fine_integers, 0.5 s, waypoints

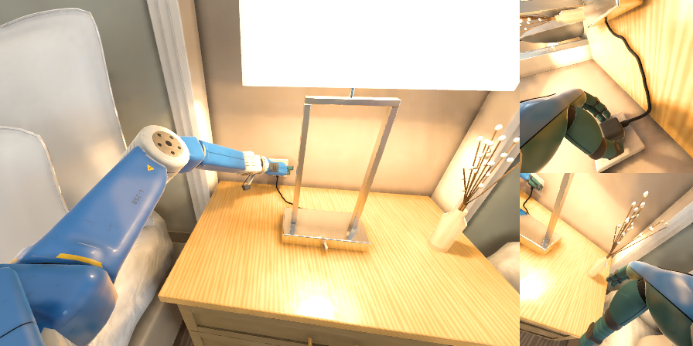R 499 -353 198, 0 0 -100, 100 0 0, 96, tips 15 -12 123, 21 106 124, 4 106 125. L 848 236 63, 84 21 -50, -25 97 0, 50, tips 15 -14 124, 21 -79 125, 4 -80 125. Base. Head 22 31. Camera 136 32 500, 79 32 -52, 37 -93 0
49894,-35342,19757,-22190,-22204,9,9600,1502,-1201,12308,2121,10562,12425,404,10632,12533,84792,23578,6284,-2600,20797,1483,5015,1481,-1427,12444,2102,-7915,12516,432,-7969,12475,0,0,0,3814,5490

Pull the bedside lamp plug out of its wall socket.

49918,-35324,19750,-22197,-22212,8,9600,1500,-1198,12309,2123,10560,12426,403,10630,12534,84808,23563,6243,-2622,20815,1485,3566,1490,-2249,12454,2100,-7069,12521,446,-7195,12512,0,-3,0,3811,5489
